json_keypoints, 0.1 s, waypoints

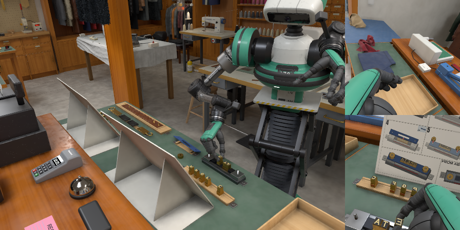R 495 -135 900, 20 44 -88, 91 -40 1, 3, tips 15 33 124, 16 57 126, 6 45 63, -10 42 56, -22 41 51. L 528 149 1226, 62 -47 -63, -58 -81 4, 96, tips 15 12 123, 21 -106 124, 4 -106 125, -13 -107 122, -28 -104 102. Camera 1339 213 1499, -76 -50 -42, -53 85 -5
{"right": {"points": [471.0, -187.7, 1004.8, 485.1, -130.5, 899.6, 505.8, -139.6, 899.8], "thumb": [14.9, 33.5, 124.4], "index": [16.4, 57.1, 125.9], "middle": [6.2, 45.0, 62.7], "ring": [-9.8, 41.7, 56.3], "little": [-21.8, 41.4, 51.3]}, "left": {"points": [453.7, 205.7, 1301.2, 493.8, 101.8, 1228.0, 561.5, 195.9, 1223.3], "thumb": [15.0, 12.0, 123.1], "index": [21.1, -105.6, 124.2], "middle": [4.0, -106.2, 125.3], "ring": [-12.6, -106.9, 121.5], "little": [-28.1, -104.4, 102.2]}}

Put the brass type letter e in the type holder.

{"right": {"points": [468.5, -184.8, 1003.7, 482.8, -128.0, 898.5, 501.1, -136.0, 898.5], "thumb": [16.0, 46.5, 120.6], "index": [17.7, 44.6, 121.7], "middle": [6.1, 45.0, 62.2], "ring": [-10.6, 41.6, 56.0], "little": [-21.1, 40.6, 52.0]}, "left": {"points": [453.9, 204.9, 1301.7, 493.7, 101.0, 1228.3, 561.2, 195.2, 1223.2]}}
